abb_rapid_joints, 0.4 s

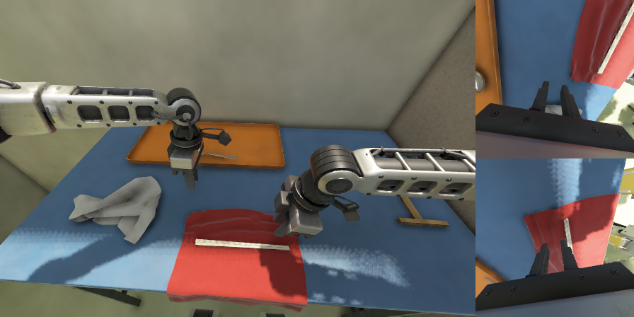R joints 76 45 -95 129 74 -71 -5, 312 -87 55, 0 24 -97, -100 2 0, 24. L joints 91 35 -102 101 -87 85 -26, 413 138 81, -12 6 -99, -99 2 12, 24. Torso joints 391. Base. Camera 121 4 467, 70 3 -71, 4 -100 0
T_ROB_R: MoveAbsJ [75.8,45.4,-94.7,129.0,74.0,-71.1,-4.5], vmax, fine, tool0;
T_ROB_R: g_MoveTo 23.8;
T_ROB_L: MoveAbsJ [91.0,34.8,-102.0,101.0,-86.6,84.6,-25.5], vmax, fine, tool0;
T_ROB_L: g_MoveTo 24.1;
Set_torso [391.3];
Set_base [0.0,0.0,0.0];

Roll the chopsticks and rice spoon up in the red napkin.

T_ROB_R: MoveAbsJ [78.9,46.3,-95.5,125.4,76.8,-77.2,-9.0], vmax, fine, tool0;
T_ROB_L: MoveAbsJ [90.0,26.1,-101.1,76.4,-86.1,81.9,-41.3], vmax, fine, tool0;
Set_base [-0.1,0.0,0.0];
